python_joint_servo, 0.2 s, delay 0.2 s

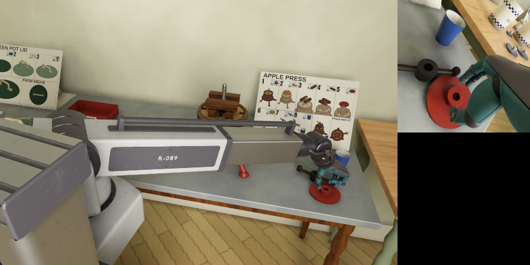R joints 46 77 219 -4 -41 7, 602 -572 44, 0 0 -100, 63 -78 0, 50, tips 15 15 122, 24 80 123, 6 80 123, -9 31 79, -18 32 70. Torso joints 635. Base. Camera -342 -429 771, 79 29 -53, 36 -93 3
arm.servo_j([0.810, 1.352, 0.219, -0.074, -0.710, 0.120])
arm.gripper.move(0.050)
arm.move_thumb(0.015, 0.015, 0.122)
arm.move_index(0.024, 0.080, 0.123)
arm.move_middle(0.006, 0.080, 0.123)
arm.move_ring(-0.009, 0.031, 0.079)
arm.move_little(-0.018, 0.032, 0.070)
torso.move(0.635)
base.move(0.000, 0.000, 0.000)

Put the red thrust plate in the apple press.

arm.servo_j([0.811, 1.324, 0.224, -0.077, -0.682, 0.123])
arm.gripper.move(0.053)
arm.move_thumb(0.015, 0.014, 0.122)
arm.move_index(0.024, 0.081, 0.123)
arm.move_middle(0.006, 0.081, 0.123)
arm.move_ring(-0.009, 0.031, 0.078)
arm.move_little(-0.018, 0.033, 0.071)
